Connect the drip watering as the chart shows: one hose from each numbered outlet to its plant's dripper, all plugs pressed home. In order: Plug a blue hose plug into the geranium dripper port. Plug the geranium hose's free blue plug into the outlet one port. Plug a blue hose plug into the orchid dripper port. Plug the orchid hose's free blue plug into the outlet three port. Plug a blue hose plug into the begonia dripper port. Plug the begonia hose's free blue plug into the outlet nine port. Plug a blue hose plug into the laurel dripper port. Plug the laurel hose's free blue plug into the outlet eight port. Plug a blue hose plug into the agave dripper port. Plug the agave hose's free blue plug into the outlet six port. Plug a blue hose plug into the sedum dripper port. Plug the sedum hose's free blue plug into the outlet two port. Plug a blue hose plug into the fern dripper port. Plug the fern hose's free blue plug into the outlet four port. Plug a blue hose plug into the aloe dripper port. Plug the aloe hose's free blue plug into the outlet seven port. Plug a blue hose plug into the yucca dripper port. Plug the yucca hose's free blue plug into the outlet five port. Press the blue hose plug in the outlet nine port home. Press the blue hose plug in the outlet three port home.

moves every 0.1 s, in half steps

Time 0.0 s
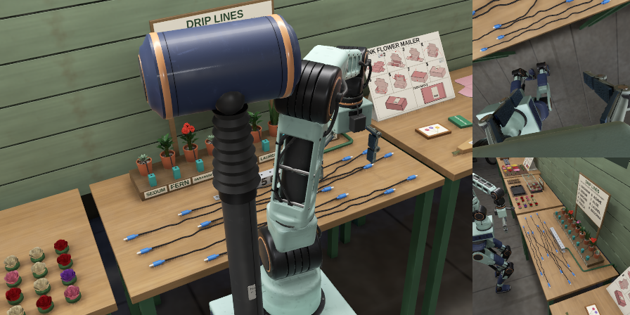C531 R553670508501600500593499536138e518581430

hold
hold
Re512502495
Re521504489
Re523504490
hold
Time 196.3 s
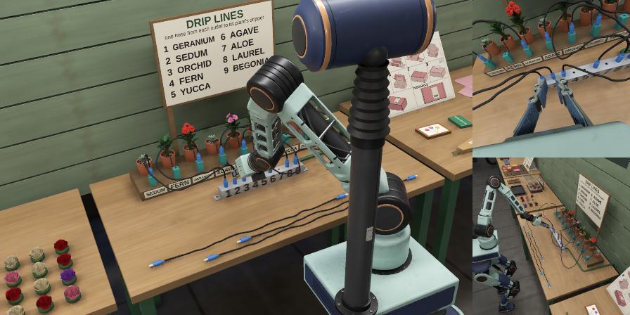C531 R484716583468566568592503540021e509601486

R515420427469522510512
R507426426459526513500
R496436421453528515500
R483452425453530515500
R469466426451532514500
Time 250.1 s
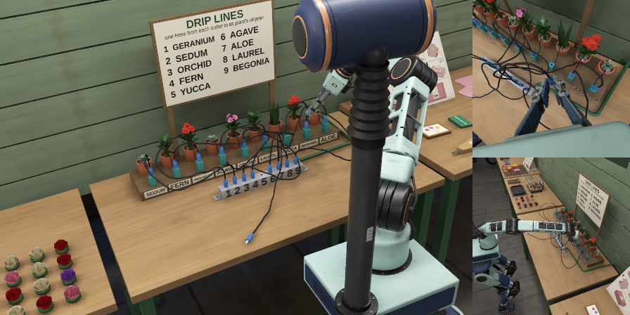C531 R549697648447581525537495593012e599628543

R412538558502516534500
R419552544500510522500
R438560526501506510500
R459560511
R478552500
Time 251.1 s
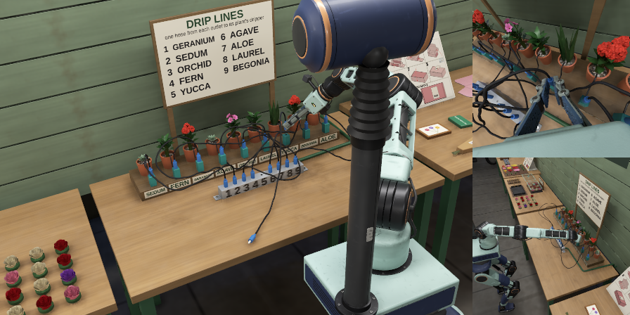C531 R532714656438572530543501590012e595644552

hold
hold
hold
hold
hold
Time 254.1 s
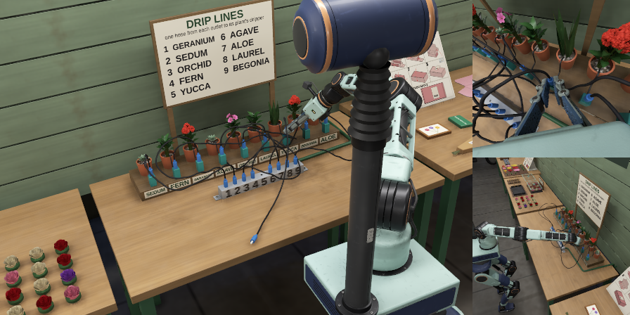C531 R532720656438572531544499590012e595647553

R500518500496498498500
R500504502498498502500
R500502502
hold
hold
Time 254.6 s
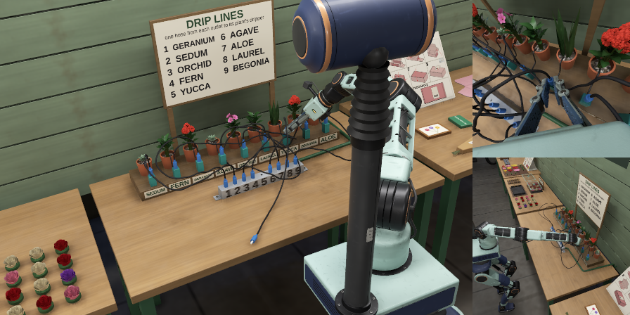C531 R532720657437572529543501590012e595648553

R498502500500500500510
R498502500500500500509
hold
R500498500
hold
hold
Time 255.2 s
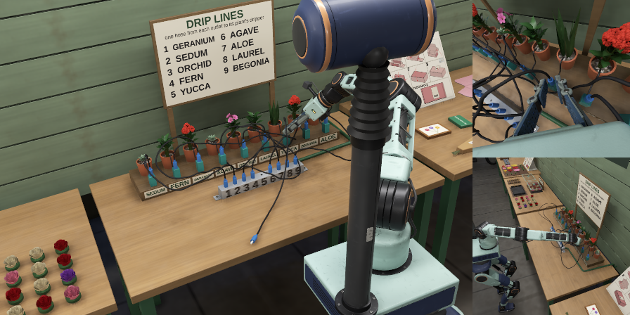C531 R532720657437572529543501590021e595648553

hold
R512480495
R527456486
R542434479
R546424471498502498500
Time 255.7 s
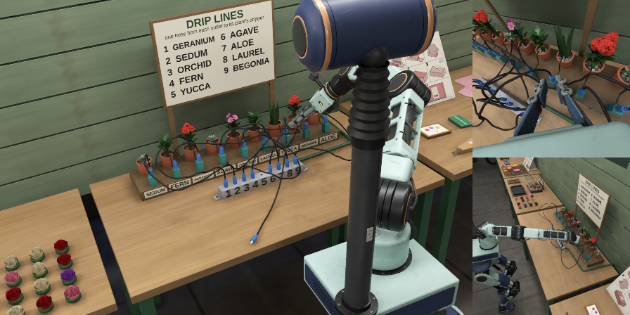C531 R538709653438572530544500590021e599641549

R543412463489508491500
R537402455479514482513
R526404442472518476500e463406461
R511416431468522474500e451412460
R492434419466528471500e437416459
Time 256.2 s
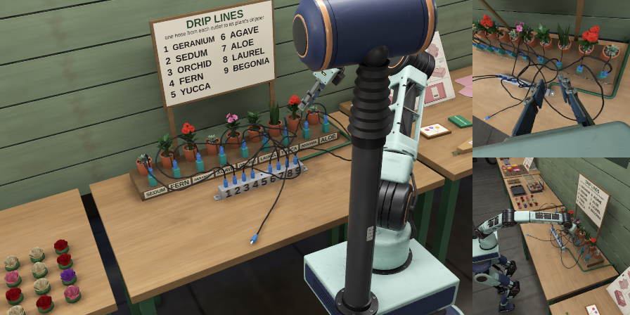C531 R546685638457588522560509580034e594617538

R473456410466530471500
R457478407464532473500
R451496408464532473500
R444510410464534473500
R442516412464536475500
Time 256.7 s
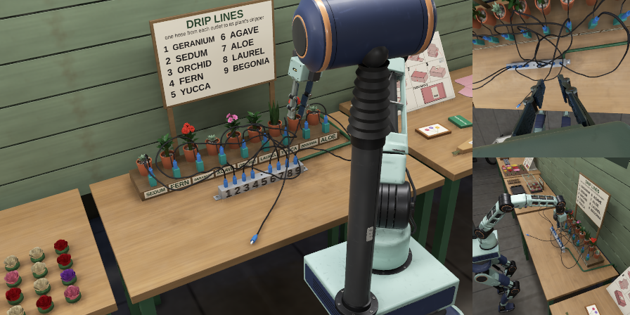C531 R533681613484599501584513552034e575603530

R446524416464538477500
R448530418465538479500
R446536418465540483500
R446540416465540485500
R450542418465540487500
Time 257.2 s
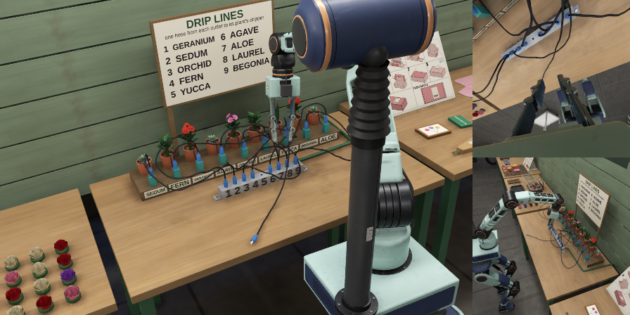C531 R518690590495596473599509513034e562604532

R450546416465540491500
R452552416466538496500e495520518
R454556414466538498500e501520518
R458562415466536500500e503518518
R458570415468532502500e505520520
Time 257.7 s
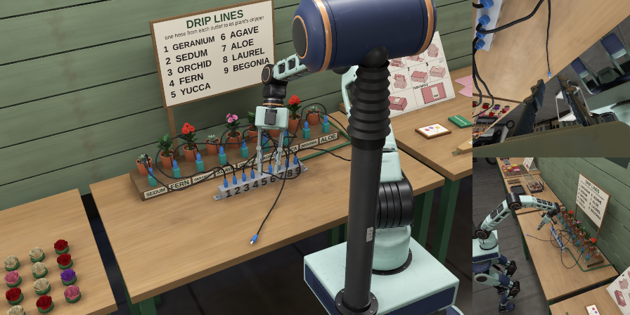C531 R506706567485584447597503476034e559609537

R464578419472528504500e508526525
R469582426474526504500
R476582440480520505500
R483578455488512505500
R490566471494506504500
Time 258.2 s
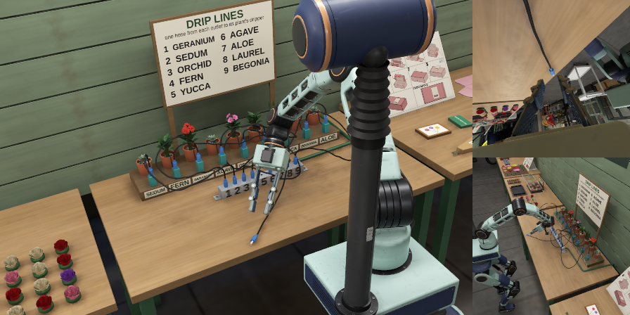C531 R498728549471571436591499458034e561618544

R495550484
R499528492
hold
R500500500
hold
hold
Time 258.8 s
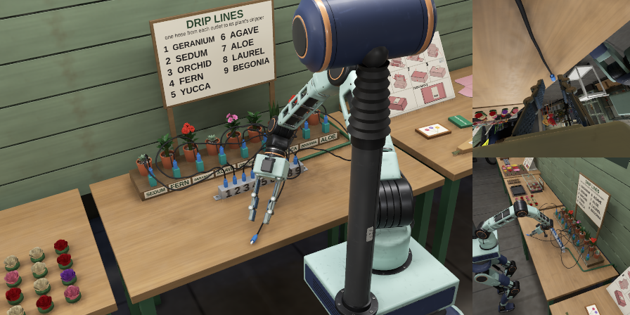C531 R498734548471571436591500458034e560622547

hold
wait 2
R495506482
R489512465500498498487
R485518461
R485520465
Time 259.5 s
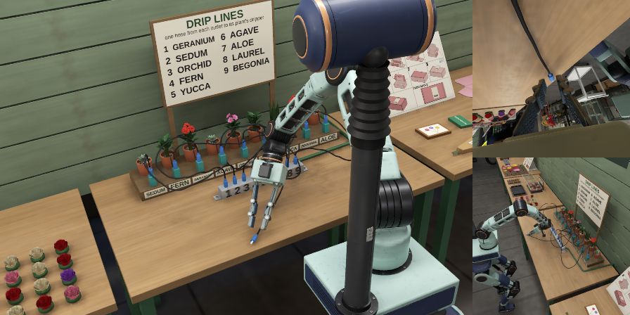C531 R496736542472572436591499459022e558621546

R490520473
R493518481
R495516492
R498514498
R500508500
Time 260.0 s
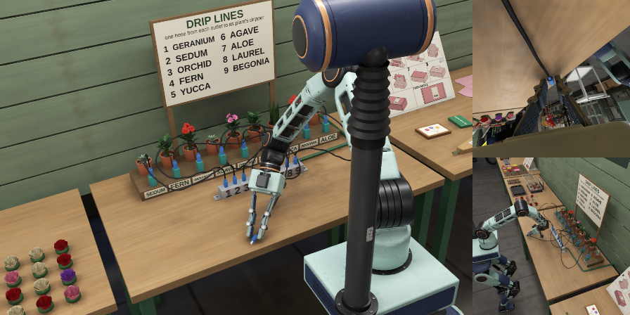C531 R494741538472571436591499459021e557623547

hold
R500502500500500500479
hold
hold
hold
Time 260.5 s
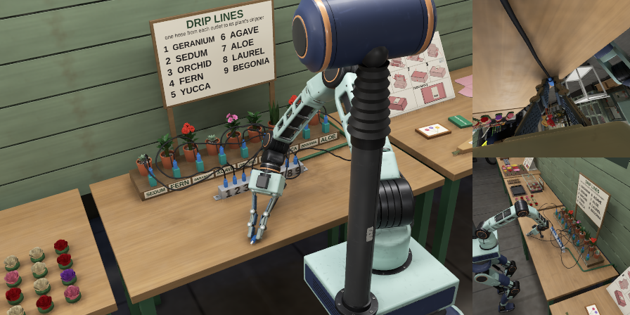C531 R494741538472571436591499459013e557623547

hold
hold
hold
hold
R498476500
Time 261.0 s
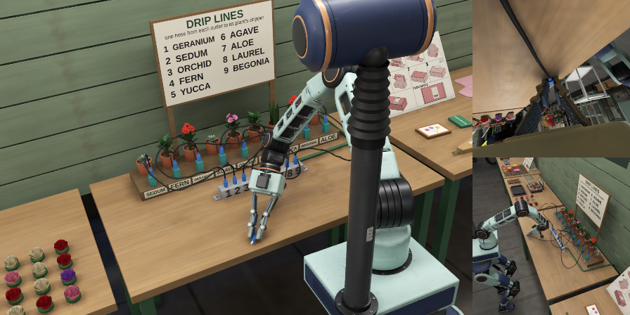C531 R494741538472571436591499459012e557623547

R498446500502498500500e510466479
R500422504508494501500
R505412512518490501500
R516408529532484504500
R527410542542480505500
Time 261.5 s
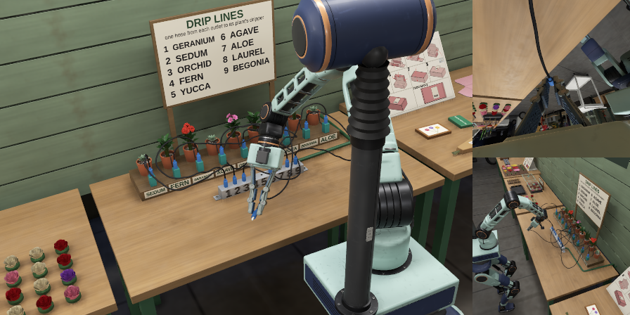C531 R496718543475582449594508468012e560606534

R532420553548476506500
R532432554552474506500
R532444556552474506500
R532450560554474506500
R529460564556474506500
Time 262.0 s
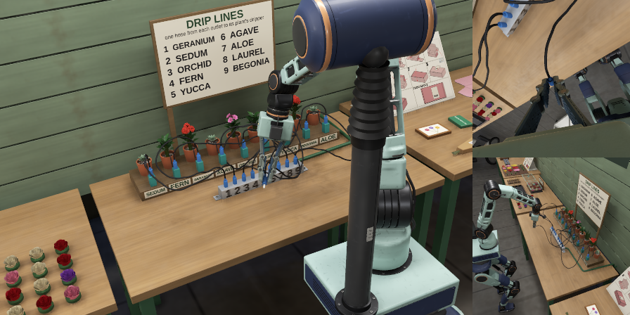C531 R505701558478597489597522500012e563588508

R527466566556474504500
R525472568556474506500
R523480572556474506500
R518492578556474506500
R512506583556476506500
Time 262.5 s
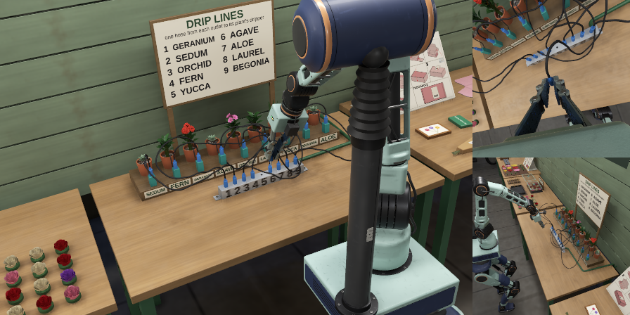C531 R511696578470590532591518536012e565582492

R506524587554476506500
R500540586554476506500
R490560583550478506500
R480574575544482507500
R474582560528488506500
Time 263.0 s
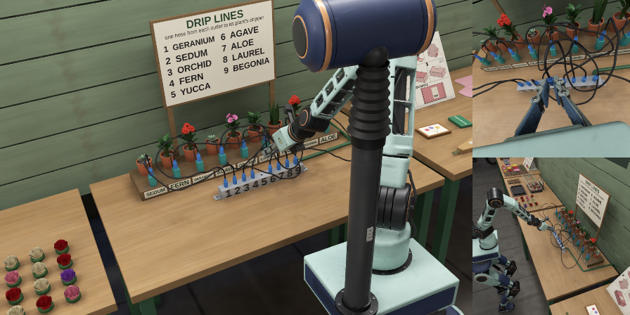C531 R508710600456567560581501559012e578593516

R471582544512496503500
R476572528
R483558515
R492532505498500500500
hold
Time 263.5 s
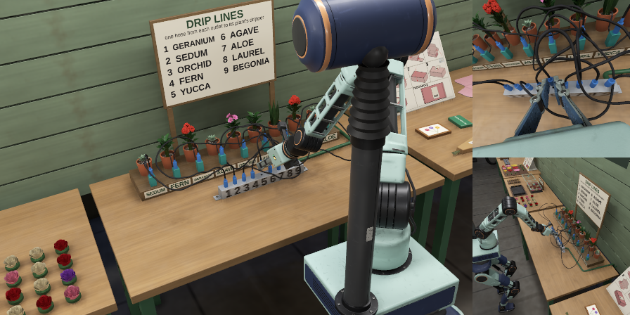C531 R504724606455565561580499560012e576607534

R498502498
hold
hold
hold
hold
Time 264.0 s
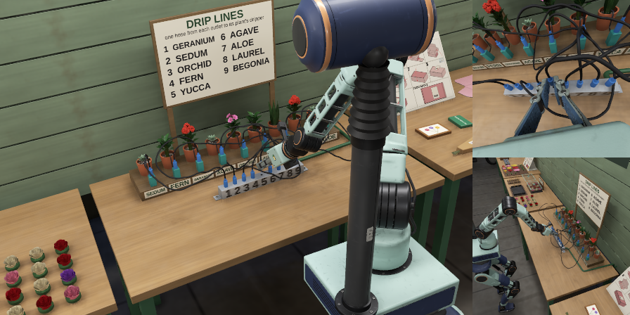C531 R504725606455565561580499560012e576607534

hold
hold
hold
hold
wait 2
R500506500
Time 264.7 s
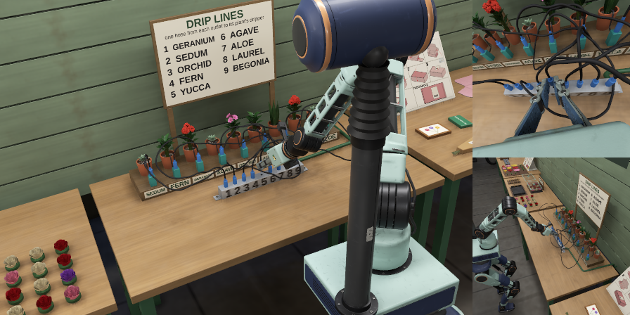C531 R504725606455565561580499560012e576607534

R500512500
R502514502
R502514500
R500514500
R500512500
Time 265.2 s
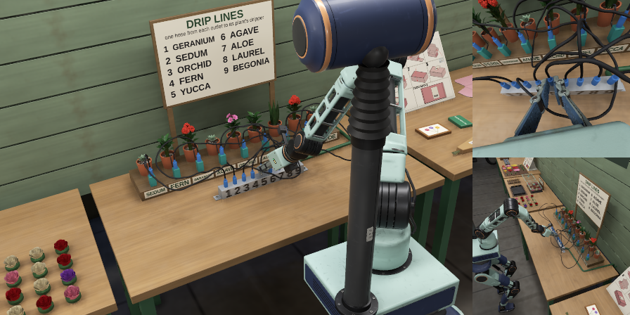C531 R504728606455565561580499560012e576610537

hold
hold
hold
R502510498498500498500
R502518498496500498500
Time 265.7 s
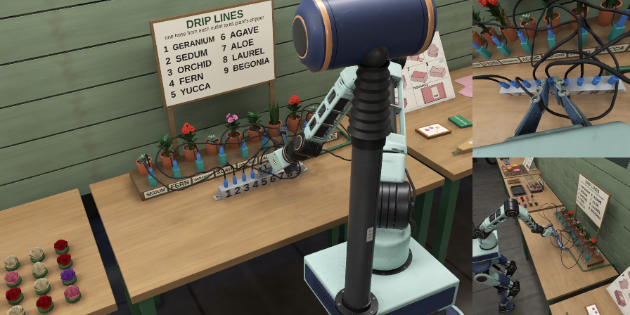C531 R504729606455565561580499560012e576610537

R502524496
R502526496494500498500
R502530496
R502532496
hold
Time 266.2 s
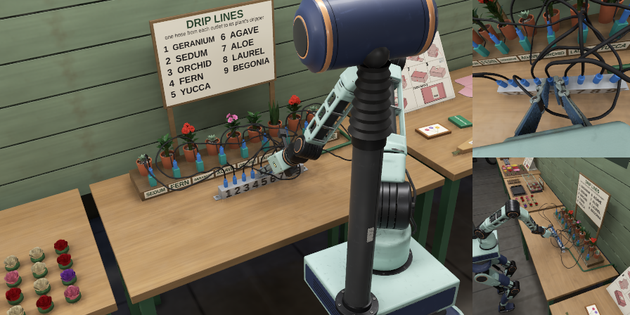C531 R504731606455565561580499560012e576612539

R502522496
R502512498496500498500
R502502500498500500500
R500498500
hold
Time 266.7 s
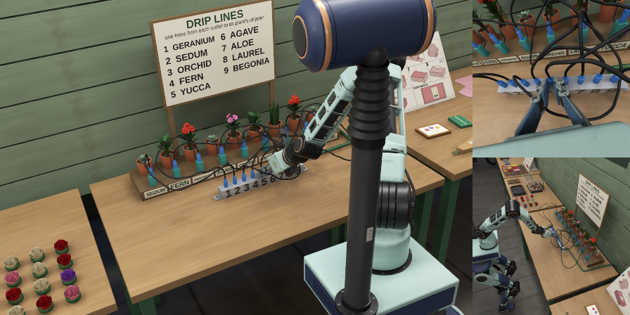C531 R504731606455565561580500560012e577612539

hold
R502498500500500500510
R502498500500500500509
hold
hold
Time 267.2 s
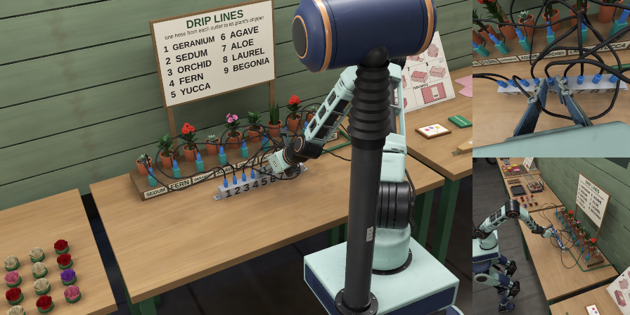C531 R504731606455565561580500560021e577612538

hold
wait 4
R507490488
R516476479
R522462470
R525452466
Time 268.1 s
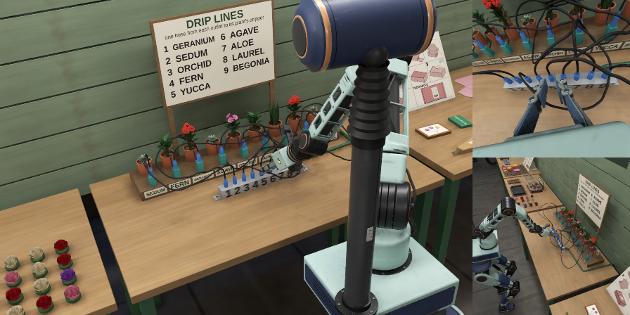C531 R508724601455565561580500560021e579606533

R525442464492500495500
R527432464485500489540
R524428468479500484540
R522428470475500482540
R518430473477498484537
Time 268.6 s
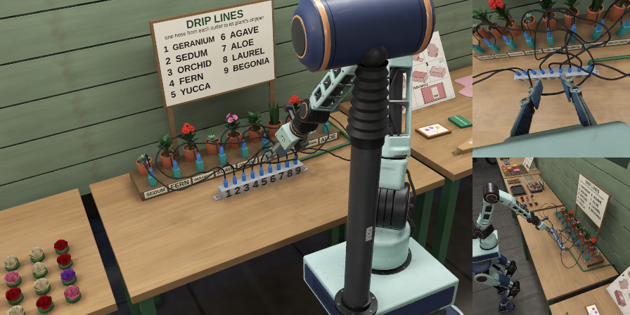C531 R514706592464579549580499559052e573589509

R516436475481498487500
R513454485487500491500
R505468492492498495500
R502482496
R502494500498500500500
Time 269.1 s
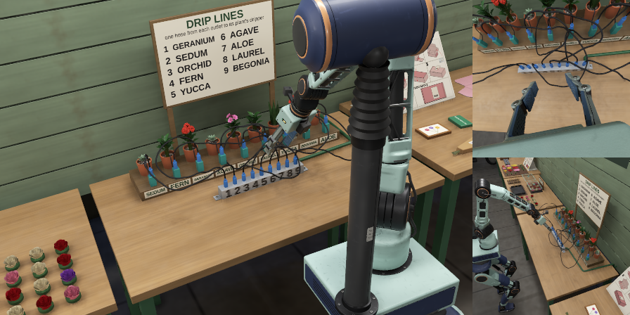C531 R517696589469585542580500560070e569584496

hold
hold
hold
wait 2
R516508501504500502460
R532518500508500505460
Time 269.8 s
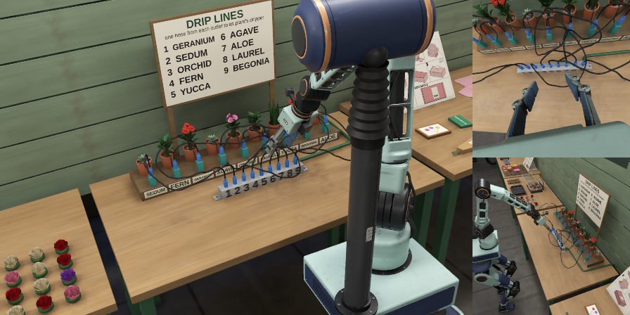C531 R519697589468584543580500560065e570584496

R546526501510500507460
R550530504513498509462
R556534506517498513500
R562536509519498515500
R565538515523498518500
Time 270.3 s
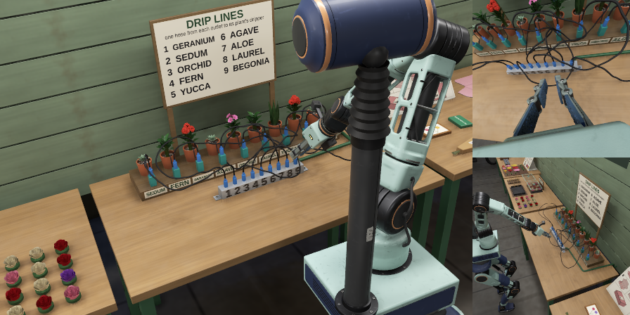C531 R534706591458573555579500561022e596591502

R567540523526498522500
R562544529528500522500e671642517
R556550536526500522500e644658509
R535552545523498520500e610660510
R512554555521498516500
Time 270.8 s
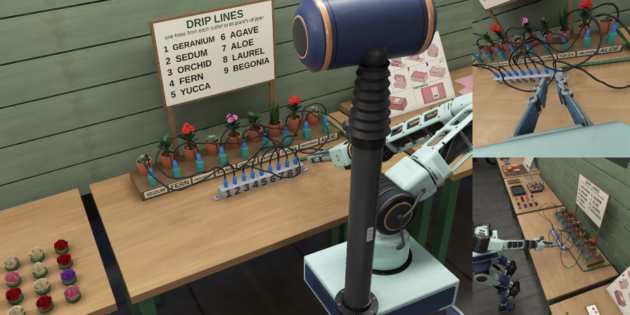C531 R548719601445548569578500562022e638630506

R486550557515500511500
R468542552
R467530544
R473520534
R482514523500500500500
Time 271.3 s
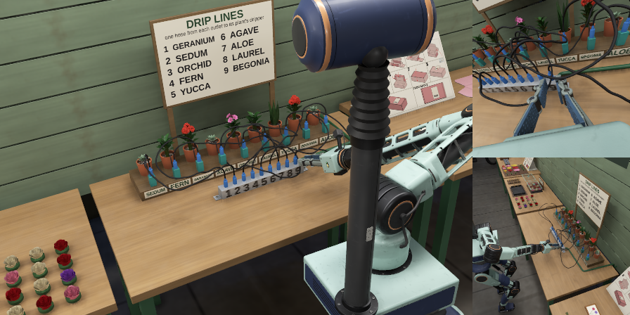C531 R540728613443542571578500563022e638649519

R491506511
hold
hold
hold
hold
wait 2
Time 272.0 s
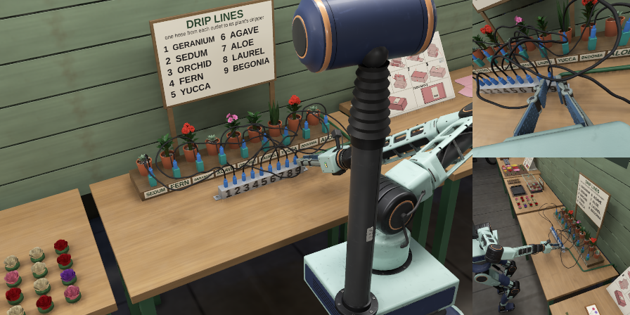C531 R540729614443542571578500563022e638650521

R491506509
R482512521
R480516525
R482514521
R489508511
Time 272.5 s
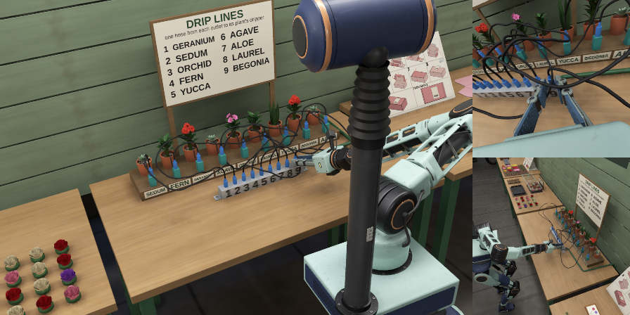C531 R535732619443542571578500563022e634653527

hold
R502500500
R502500500500500500478
hold
hold
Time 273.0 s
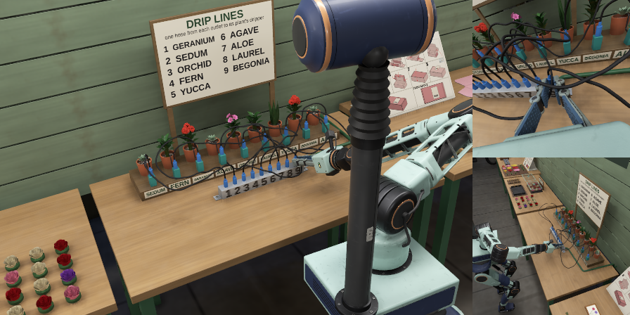C531 R536732619443542571578500563013e634653527

hold
hold
hold
hold
hold
R500504500
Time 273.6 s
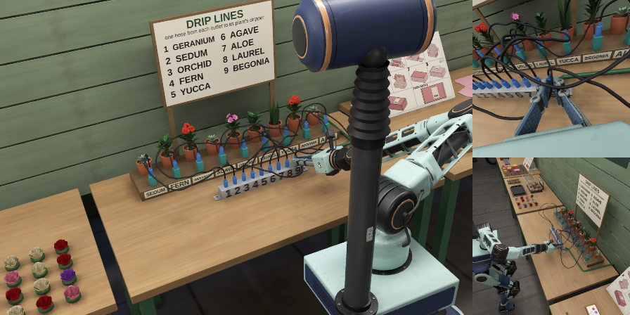C531 R536732619443542571578500563012e634653527

R500510498498500498500
R500512498
R500514498
R500514498
R500512498
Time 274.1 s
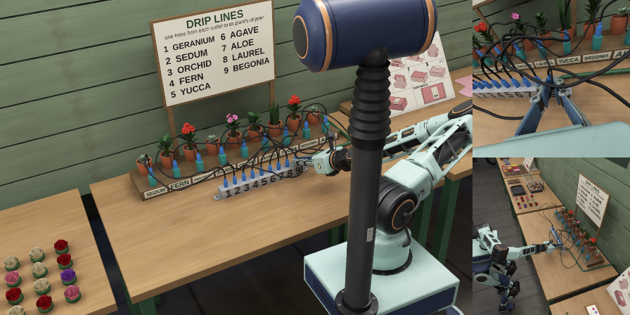C531 R536732619444542571578499562012e634654527

R500506500
R500500500498500500500
hold
hold
R500500500500500500510
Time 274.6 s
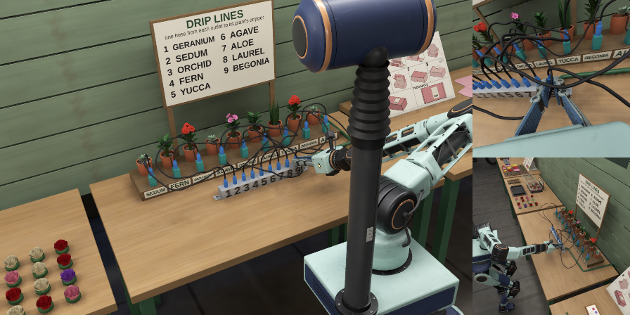C531 R536732619444542571578499562012e634653527

R500500500500500500509
hold
hold
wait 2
R509492489
R520484473
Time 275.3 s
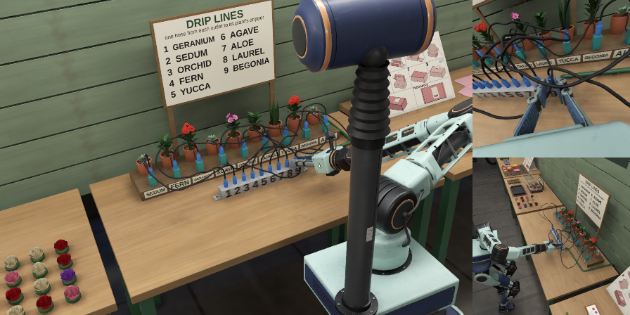C531 R536732618444542571578499562021e634652526

R531476462
R535472454498500500538e532476444
R542466447494498496500
R544458445489498491500
R540448451485500487500
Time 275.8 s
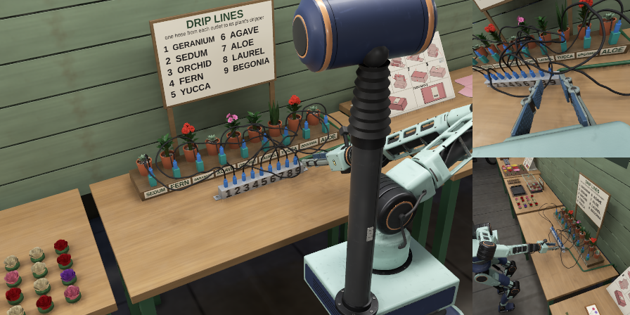C531 R547723605445547569578499563048e639638511

R531438460483500487500
R522438470483500487500
R516442479485498489500
R507450488490498493500
R504462494494500496500
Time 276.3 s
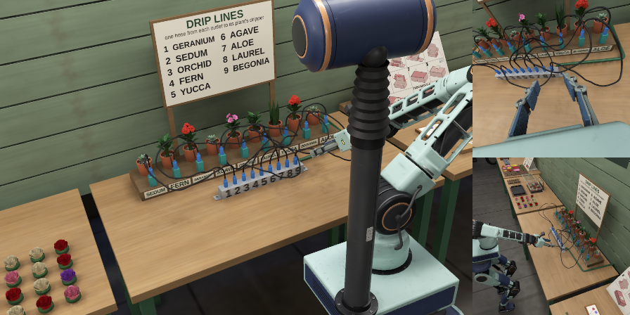C531 R553707597451562562578499563059e627610498

R502480498
hold
hold
R500500500
hold
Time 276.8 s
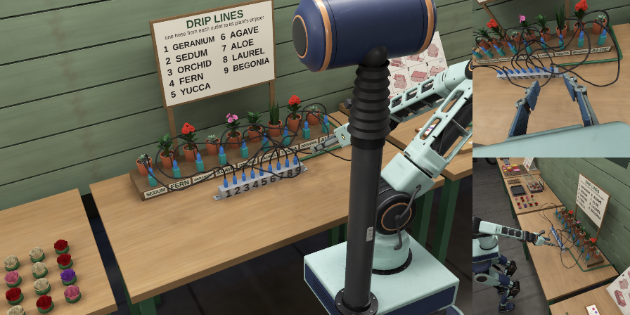C531 R553705597452563561578499562059e626608496

hold
hold
hold
R480498497498502500462
R458494495496504500500
R437492489492506497500
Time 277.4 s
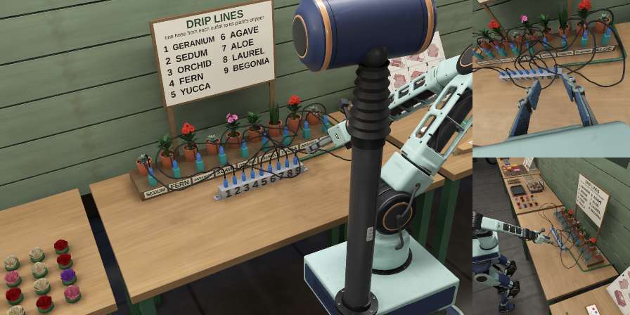C531 R547704596453564560579501561048e621605498

R425490486490510497500
R413490482490514497500
R403490479492516497500
R404490475494518498500
R406492471498520498500e369462488
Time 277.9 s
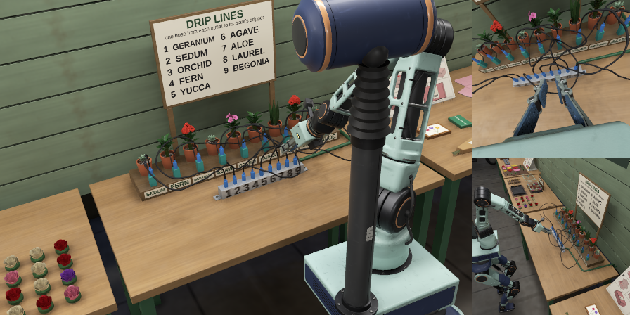C531 R522701591463569562587503548021e587588501

R408498469502520498500e400482497
R410508465504518500500e426498519
R414528468508518501500e447520560
R418548470512518501500
R427568479514518503500
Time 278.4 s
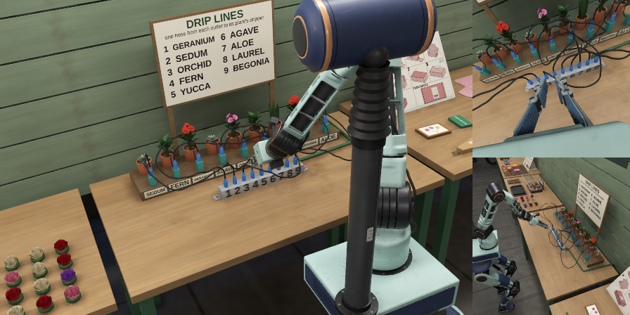C531 R497708583475564573595501532021e567591513

R440578494516516503500
R455576517516512503500
R473562538512508503500e458586581
R485544543506504502500e482562553
R491528539
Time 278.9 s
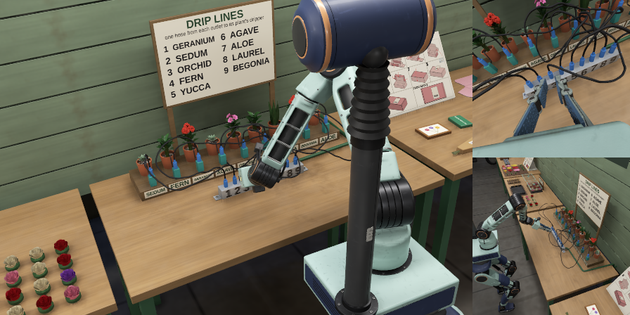C531 R488725590481556581597500523021e552614540

R494514526
hold
hold
hold
hold
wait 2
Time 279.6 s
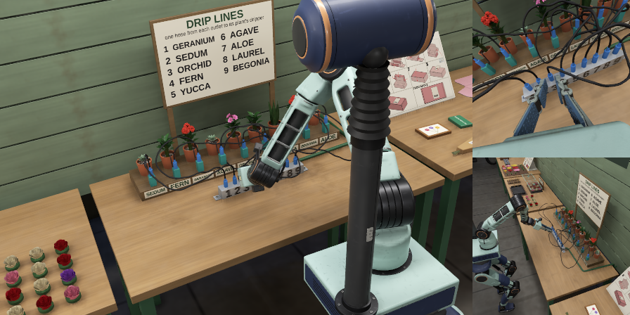C531 R488726592480556581597500524021e553616541

R495508512
R492518523
R492522527
R492518525
R497510516
